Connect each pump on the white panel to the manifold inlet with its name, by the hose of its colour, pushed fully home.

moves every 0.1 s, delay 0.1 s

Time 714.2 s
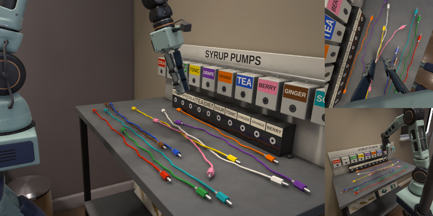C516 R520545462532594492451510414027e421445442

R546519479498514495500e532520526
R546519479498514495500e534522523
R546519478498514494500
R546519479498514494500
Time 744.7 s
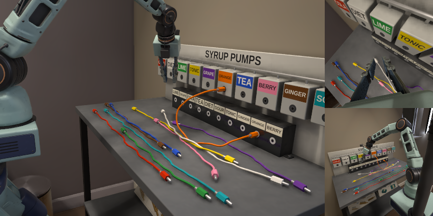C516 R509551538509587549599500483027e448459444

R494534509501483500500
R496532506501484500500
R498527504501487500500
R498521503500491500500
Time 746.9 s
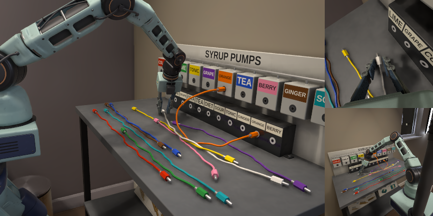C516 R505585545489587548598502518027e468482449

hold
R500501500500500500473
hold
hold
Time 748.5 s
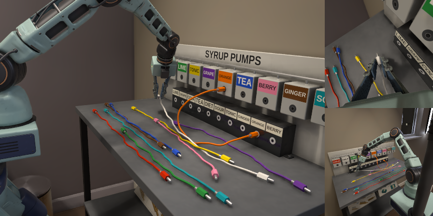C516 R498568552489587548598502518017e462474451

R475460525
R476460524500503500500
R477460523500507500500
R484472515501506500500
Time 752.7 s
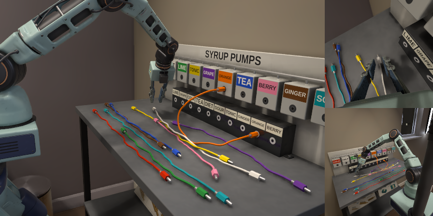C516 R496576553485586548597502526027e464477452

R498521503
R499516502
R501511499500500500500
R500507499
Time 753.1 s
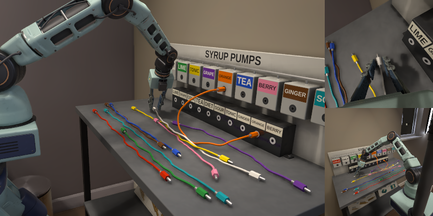C516 R495584554485587547597503526027e466481456

hold
R500501500
R500501500500500500473
hold
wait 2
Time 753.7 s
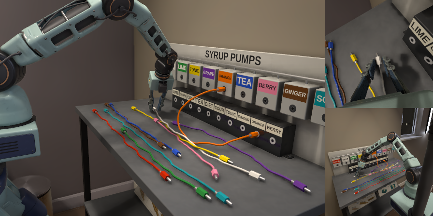C516 R495586554485587547597503526027e467482456

hold
hold
hold
hold
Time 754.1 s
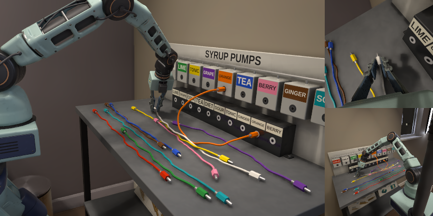C516 R495586554485587547597503526016e467482456

hold
hold
R500493500
R500485501500501500500
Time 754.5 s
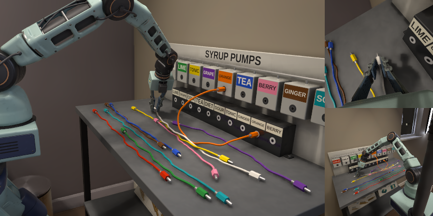C516 R495586554485587547597503526015e467482456

R500478501500507500500
R499475501500512500500
R499472501500516499500
R499472502500517499500
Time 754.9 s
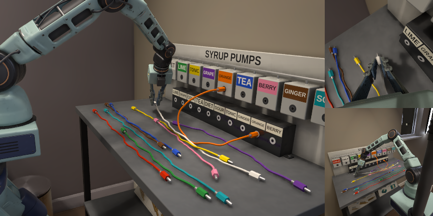C516 R495577554489587548599503516015e462475455

R498471503500518500500
R498471502500518500500
R499473502500518500500
R499473503500518499500
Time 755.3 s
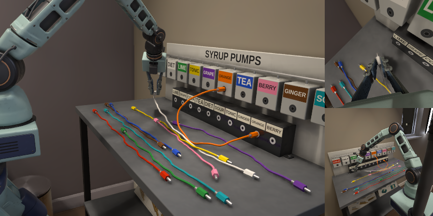C516 R494565555503587549599502490015e450463456

R499473505500518499500
R499473504500518500500
R499472505500519500500
R499472506499519499500
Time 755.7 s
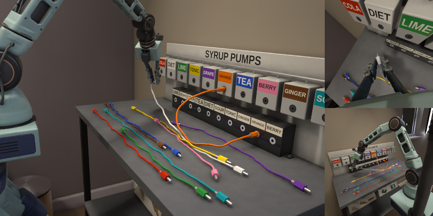C516 R494553557517587547593502463015e436455460

R500473507499518499500
R501474510500518499500
R502481516500518500500
R503490523500519500500
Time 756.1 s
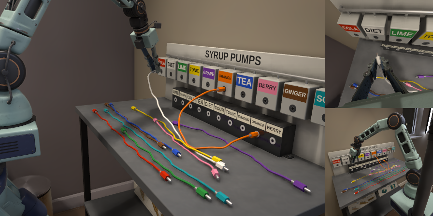C516 R494541560530587540579501439015e425451465

R504502525500519499500
R505510524500518499500
R506515521500516499500
R509516516500514499500
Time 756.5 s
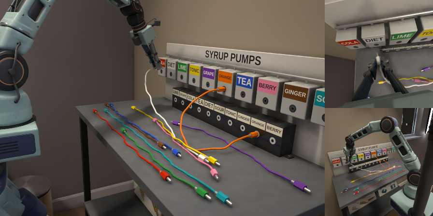C516 R496541570540587529559500419015e422456478

R509513510501508499500
R508509506
R506505503500501500500
R503502501
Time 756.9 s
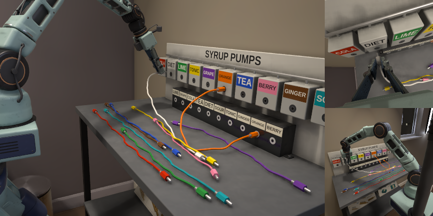C516 R500546575544586524548500412015e423463487

R501500501
hold
hold
hold
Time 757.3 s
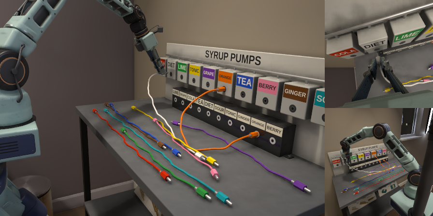C516 R501547575544587523548500412015e424463488

R502502500
R505504500
R506504501
R505502501
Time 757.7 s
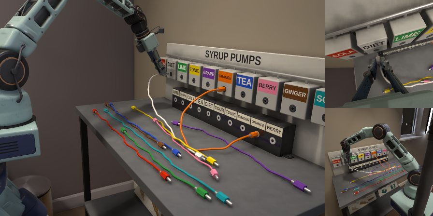C516 R502548575544587523548499412015e425464488

R504501502
R504500503
R505500503
R506500503
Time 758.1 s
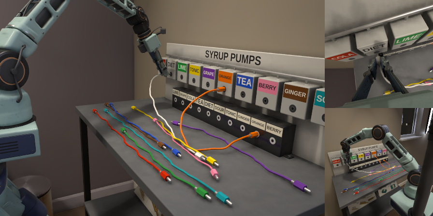C516 R504548576544587523548500412015e426466489

R506500503
R507500504
R510500505
R512499506
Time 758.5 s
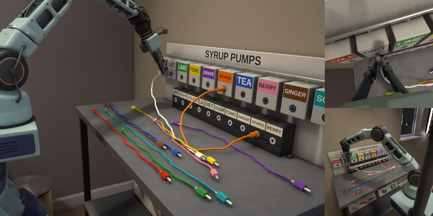C516 R506548577543587523548499412015e428468490

R512499506
R515499508
R518499509
R520499510
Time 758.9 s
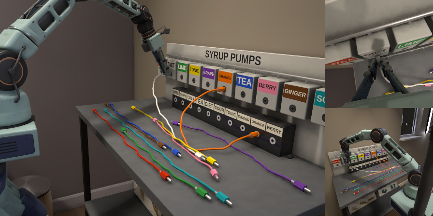C516 R507548578542588522547499412015e430470492

R517499509
R515499508
R510500505
R505500502
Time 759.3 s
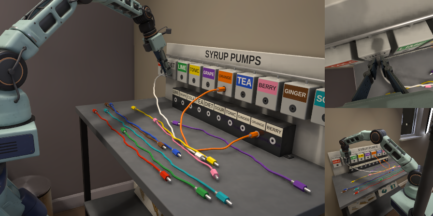C516 R508548579541589521548499412015e432472493

R503500501
R501500500502500498500
hold
hold
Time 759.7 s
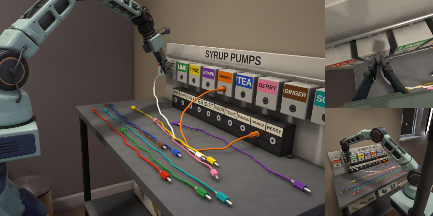C516 R508548579544587524548500412015e430470492

R501500500500500499511
R499499499
R495494496
R491487491
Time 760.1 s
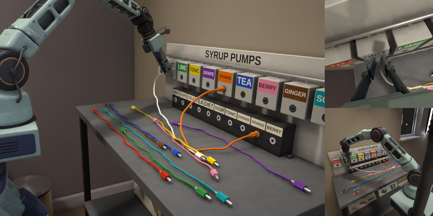C516 R508548578544587523548500412027e429469491

R492483480500504500500
R495483468500508500500
R501489457500512500500
R507495450500516501500
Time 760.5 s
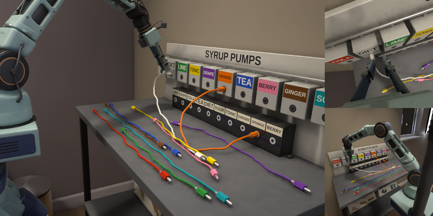C516 R505541568546586520540500409027e424462485

R510500448500518501500
R510502447499518500500
R509503448499518500500
R511504447499518500500
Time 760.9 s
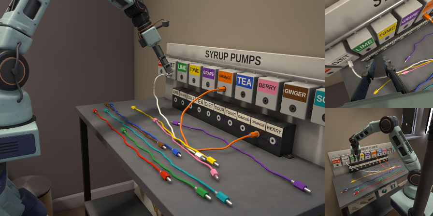C516 R508541545550586508516500401027e419454477

R511505447500518500500
R510505448500518500500
R510505448499518500500
R511506448499517501500
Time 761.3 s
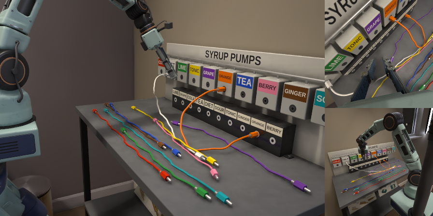C516 R512543522550586495489501401027e416451472

R511506447499518501500
R511506448500518500500
R511507448500518500500
R511508447499518500500e508500494
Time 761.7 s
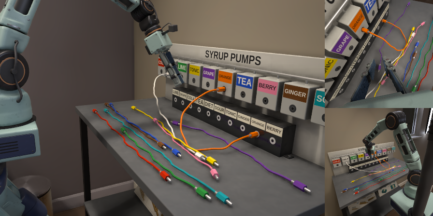C516 R517546499546587482462501407027e417450469

R511509449499517500500
R511510448499517500500
R511510449500517500500
R511512449500518500500
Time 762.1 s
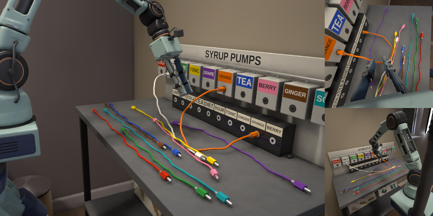C516 R521550476540587470440500420027e421450467

R511514451500517500500
R511515451499517500500
R511519452499517500500
R510524455500517500500
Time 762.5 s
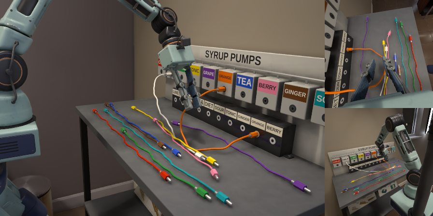C516 R525557454530587460421500439027e428453467

R508527465500515499500
R506529474500513499500
R504524486500508500500
R502517494
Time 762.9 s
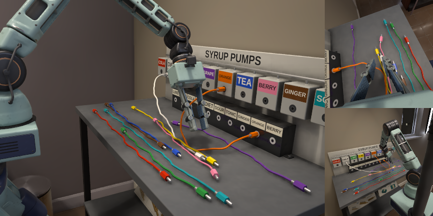C516 R528569440521587455410500457027e439460469

R500510499
R499505500500500499500
hold
R500500500
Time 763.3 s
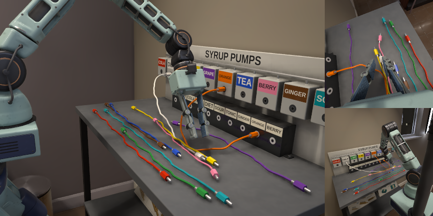C516 R529573439521587455409501459027e441463471

hold
hold
R499493501500498500500
R499487502500496500500
R499485503500491500500
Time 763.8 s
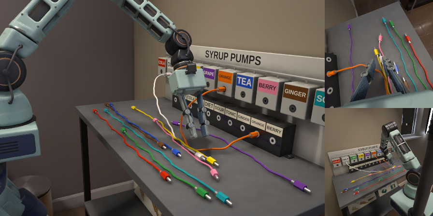C516 R529571439522587455409501458027e441462471

R499486505500487501500
R497486507500484500500
R497485508499483500500
R497486509500482500500
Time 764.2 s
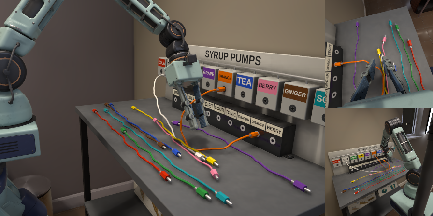C516 R528565441529587460419500442027e434456466

R497487510500482500500
R497488510500482500500
R497489513500482501500
R497490513500482501500
